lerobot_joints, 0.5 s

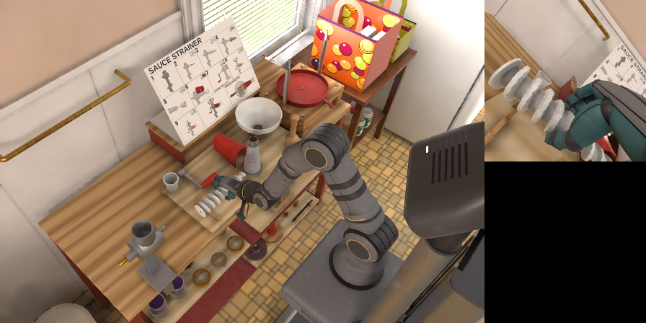R joints 1 34 8 129 9 -44 -8, 529 48 100, 40 0 -92, 92 1 40, 35, tips 13 15 104, 17 64 105, 3 62 105. Torso joints 554. Base. Camera -33 582 1220, 42 -47 -78, -74 -67 1
{"j1.pos": 1.5, "j2.pos": 33.6, "j3.pos": 7.8, "j4.pos": 129.0, "j5.pos": 8.7, "j6.pos": -43.5, "j7.pos": -7.9, "grip.pos": 44, "thumb_x.pos": 13.0, "thumb_y.pos": 14.8, "thumb_z.pos": 104.3, "index_x.pos": 16.7, "index_y.pos": 63.7, "index_z.pos": 105.1, "middle_x.pos": 2.7, "middle_y.pos": 62.0, "middle_z.pos": 104.9, "t1.pos": 554.3, "forward.pos": 0.0, "left.pos": 0.0, "turn_left.pos": 0.0}

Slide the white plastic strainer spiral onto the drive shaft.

{"j1.pos": -10.7, "j2.pos": 28.0, "j3.pos": 13.4, "j4.pos": 128.9, "j5.pos": 25.6, "j6.pos": -51.7, "j7.pos": -13.4, "grip.pos": 26, "thumb_x.pos": 15.8, "thumb_y.pos": 44.6, "thumb_z.pos": 94.5, "index_x.pos": 16.7, "index_y.pos": 44.0, "index_z.pos": 100.1, "middle_x.pos": 3.3, "middle_y.pos": 50.6, "middle_z.pos": 101.3, "t1.pos": 554.3, "forward.pos": 0.0, "left.pos": -0.2, "turn_left.pos": 0.0}
